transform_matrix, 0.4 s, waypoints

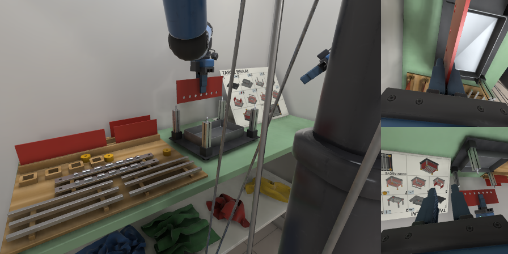R 432 -361 251, 47 53 -70, -75 66 0, 26. L 557 27 202, 0 0 -100, -90 -43 0, 7. Base. Camera -283 260 362, 91 -20 -35, -22 -98 0
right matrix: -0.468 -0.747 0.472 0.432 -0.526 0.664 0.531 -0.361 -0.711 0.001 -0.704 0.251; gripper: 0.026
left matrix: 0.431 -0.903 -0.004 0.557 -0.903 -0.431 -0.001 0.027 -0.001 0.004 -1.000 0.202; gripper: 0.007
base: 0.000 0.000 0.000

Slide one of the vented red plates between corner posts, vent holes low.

right matrix: -0.468 -0.747 0.472 0.432 -0.526 0.664 0.531 -0.361 -0.711 0.000 -0.703 0.252
left matrix: 0.430 -0.903 -0.003 0.557 -0.903 -0.430 -0.001 0.026 -0.001 0.003 -1.000 0.138; gripper: 0.000
